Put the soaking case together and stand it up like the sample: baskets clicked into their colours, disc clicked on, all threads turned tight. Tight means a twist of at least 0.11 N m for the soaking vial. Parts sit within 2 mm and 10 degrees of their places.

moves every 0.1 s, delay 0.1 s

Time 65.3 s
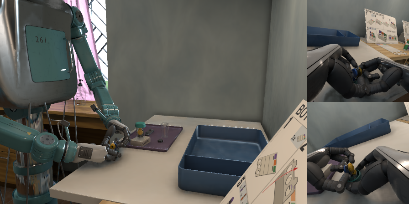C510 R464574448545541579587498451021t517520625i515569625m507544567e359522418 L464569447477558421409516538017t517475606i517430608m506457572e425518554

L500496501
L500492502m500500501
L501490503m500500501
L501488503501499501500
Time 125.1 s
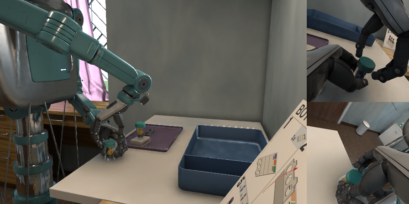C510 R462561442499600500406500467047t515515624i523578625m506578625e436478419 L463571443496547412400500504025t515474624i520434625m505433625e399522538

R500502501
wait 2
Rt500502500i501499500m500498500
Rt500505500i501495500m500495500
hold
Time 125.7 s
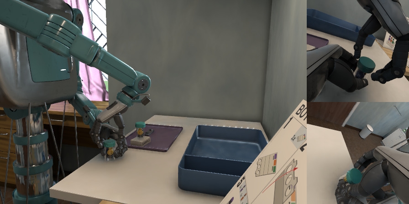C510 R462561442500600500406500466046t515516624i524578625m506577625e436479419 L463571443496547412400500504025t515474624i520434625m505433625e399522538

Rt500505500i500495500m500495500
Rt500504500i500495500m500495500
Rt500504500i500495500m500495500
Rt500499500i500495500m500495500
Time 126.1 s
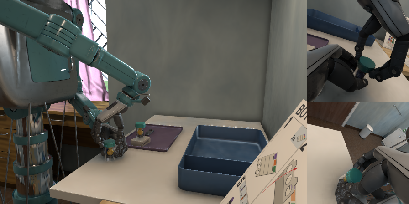C510 R462561442500600500406500466035t515521624i524571625m506571625e436479419 L463571443496547412400500504025t515474624i520434625m505433625e399522538

Rt500503499i499499499m500498499 Lt501468487m500511496
Rt501517496i499493498m500493497
Rt503531491i498488497m500488495
R500500500500501500500t503535488i498484496m500484494
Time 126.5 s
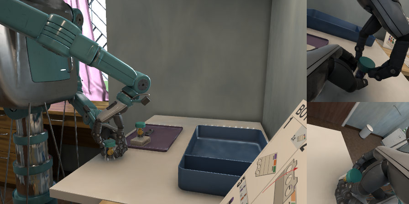C510 R462561442500600500406500466032t515522624i524569625m506569625e436479419 L463571443496547412400500504025t514474624i520434625m504433625e399522538

R500499501500517500500t503533488e495508494
R500500500500538500500t503533488i498482495m499482493e491514485
R500500499500551500500
R501500499500554500500
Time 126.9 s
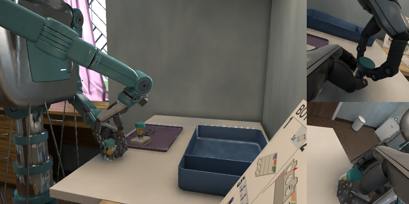C510 R462561442500600500400500501030t515524624i525569625m506569625e433483414 L463570443496547412400500504025t514474624i520435625m504433625e399522538

R501500500500554500500
R501500500500554500500
R501500499500555500500
R501500499500555500500
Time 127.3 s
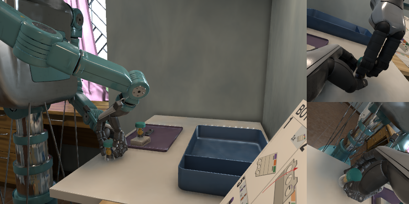C510 R463561442500600499430500571030t515524624i525569625m505569625e424486395 L463570443496547412400500504025t514474624i520434625m504433625e399522539

R500500499501554499500
R500500499501554499500
R500501499500552499500e466504467
R500501499500549499500e467507476
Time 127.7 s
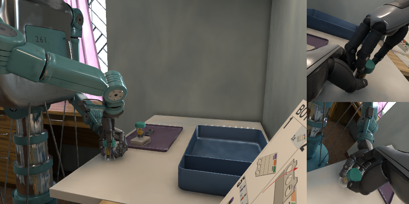C510 R463561442499600499502501600030t515524624i525569625m505569625e410488378 L463570443496546412400500505025t514474624i520434625m504433625e399522538

R500500500501542499500e468515487
R500500500501532499500e471520496 Lt503468488
R500500500500526499500e474522503
R501500501500523499500e471529512
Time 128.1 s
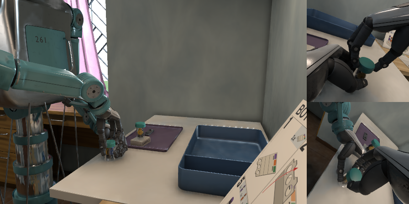C510 R463561442500600500554500584030t515524624i525569625m505569625e398495376 L463570443496546412400500505025t514474624i520434625m504433625e399522538

R501499502500522499500e461543529
R501499502500524499500e452554552
R501499501500528500500e450553572
R501500499500530500500e456541582
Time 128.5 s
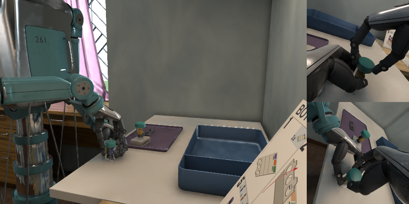C510 R463561442500600501579499561030t515524624i525568625m505568625e380515395 L463570443496547412400500504025t514474624i520434625m504433625e399522539

R500500497500523500500e471523563
R500500498499511500500
hold
hold
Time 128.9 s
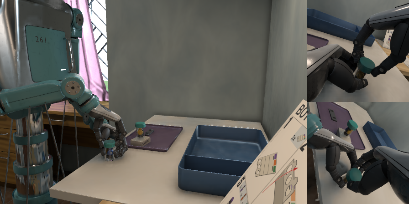C510 R463561442500600501593500537030t516524624i525568625m505568625e373521411 L463570443496546412400500504026t514474624i520434625m504433625e399522538

R500500500
Rt502532489m500485494
Rt501516496i498492498m500492497
Rt500499500i500500501m500499500
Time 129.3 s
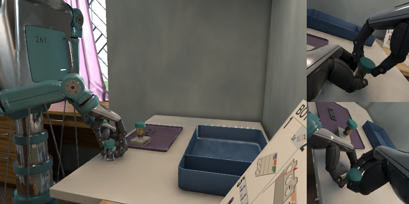C510 R463561441500600501593500537030t516524624i525569625m505568625e373521411 L463570443496547412400500504026t514474624i520434625m504433625e399522538

Ri500501500m500501500
Rt500499500i500501500m500502500
Rt499499500i500502500m500502500
Rt499497500i500502500m500503500
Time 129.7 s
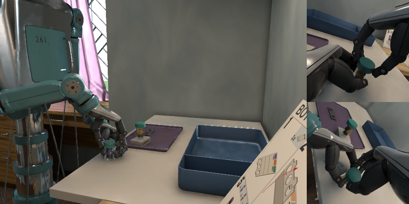C510 R463561441500600500593500538035t516521624i525572626m505571625e373521411 L463571443496547412400500504025t514474624i520434625m504433625e399522538

Rt499492500i499507499m500507500
Rt499494500i499508499m501506500
Rt500497500i499505500
Ri499501500m501502500
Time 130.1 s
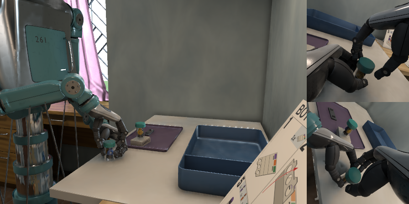C510 R463561441500600500593500538048t515515624i524578625m506577625e373521411 L463571443496547412400500504025t514474624i520434625m504433625e399522538

R500499501500495500500
R500497501500488500500e505498492
R500497500499474500500e513496486
R500498501500458500500
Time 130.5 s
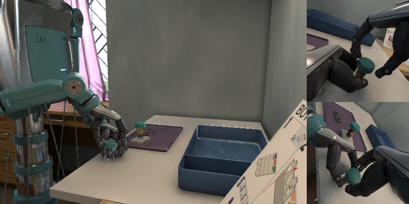C510 R462560442500600500584500555048t516515624i524578625m506578625e376520408 L463571443496547412400500504025t514474624i520434625m504433625e399522538

R501499501500448500500
R500500499500445500500
R500500500501445500500
R500499500501445501500
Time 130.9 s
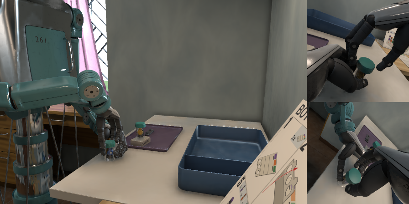C510 R462560442501600499522501598048t516515624i524578625m506578625e393512397 L463571443496547412400500504025t514474624i520434625m504433625e399522538

R500499501500445501500
R500499500500445501500
R500501500500453501500
R501504500500468501500
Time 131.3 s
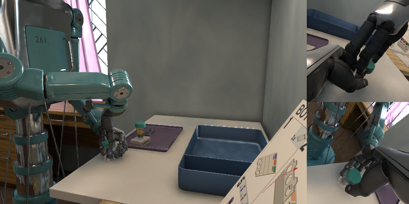C510 R463560442500600500449500586048t516515624i524578625m506578625e413502401 L463571443496547412400500504025t514474624i520435625m504433625e399522538

R500505500500483500500
R500502500500493500500
hold
R500500500
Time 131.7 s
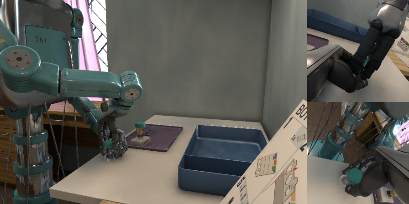C510 R463561442500600500436500577048t516515624i524578625m506578625e417500404 L463571443496547412400500504025t514474624i520435625m504433625e399522538

hold
Rt500504500i500497500m500496500
Rt500506500i500495500m500495500
Rm500495500
Rt499505500i500495500m500495500
Rt499504500i500495500m500495500
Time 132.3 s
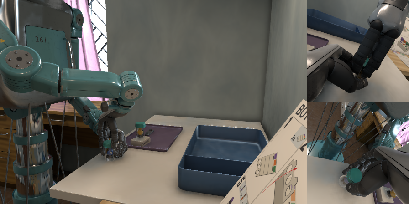C510 R462561442500600500436500577038t516520624i524574625m506573625e416500404 L463571443496547412400500504025t514474624i520435625m504433625e399522538

Rt500504500m500495500
Rt500501500i501500500m500499500
Rt501514497i499494499m500493498
Rt502527492i498488497m499487495
Rt503535487i498483495m499483493
R500500500500505500500
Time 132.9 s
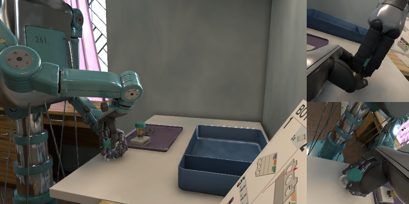C510 R462562442500600500436500577031t515524624i524570625m506570625e416500404 L463571443496547412400500504025t514474624i520435625m504433625e399522538

R500501500500525500500t504534487i498482495m500482493
R500501500500545500500
R500501500500554500500
R500501500500556500500
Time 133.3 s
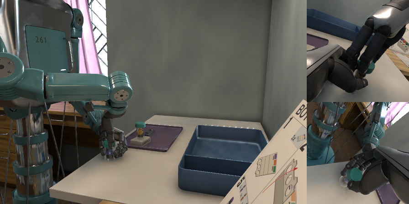C510 R462562442500600500474500597030t515525624i524570625m506570625e409505399 L463571443496547412400500505025t514474624i520434625m504433625e399522539

R500501499500557499500
R500502499500557499500
R501502499500557499500e452521515
R501501499500552499500
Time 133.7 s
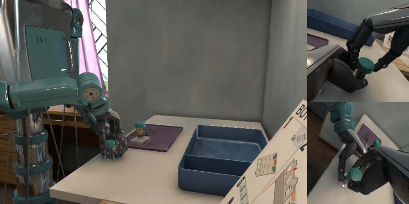C510 R462562442500600500561500580030t513525624i524569625m507570625e384515397 L463570443496547412400500505025t514474624i520434625m504433625e399522539

R501501498500532499500
R501501497500513499500
Rt510533487i497484495m498480492 Lt505469489i500524490m500513495
R501501498499501500500
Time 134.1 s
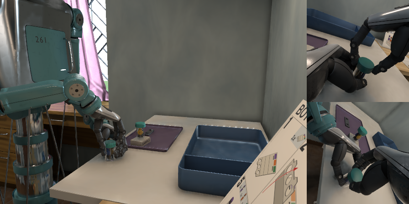C510 R462562442500600501581499559030t510525624i525569625m507571625e377518402 L463570442495546412400500505025t513473624i520434625m504432625e400522539

Rt512534487
Rt511532489m499481493 Lt505471490m500512496
Rt505516496i498492498m500491497 Lt503485496i501511496m500506498
Rt499500500i500500501m501500500 Lt500501500i500499500m501500500
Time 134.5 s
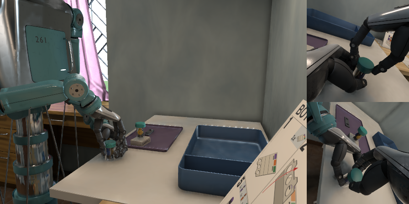C510 R462562442500600501580499560030t511525624i525569625m506571625e377518402 L463570442495546412400500505026t513474624i520434625m504432625e400522539

Rt499499500i500501500m500501500 Lm500499500
Rt500499500i500502500m500501500 Lt500502500i499499500m500499500
Rt500499500m499502500 Lt500502500i499499500m500498500
Rt500497500i500502500m500503500 Lt499503500i499498500m500497500
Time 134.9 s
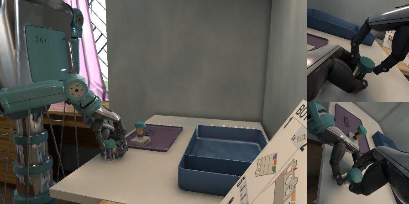C510 R462562442500600500581500559035t510522624i525572625m507573626e377518402 L463571443496547412400500505030t513476624i520431626m504430626e399522539

Rt503490500i499509500m500508500 L501500500500500500500t500509500i500491499m500492499
Rt504488500i499513500m500510500 Lt501513500i501486499m500488499
Rt504491500i499510500m500507500 Lt502510501i501489500m500491500
Ri499503500m500502500 Li501494500
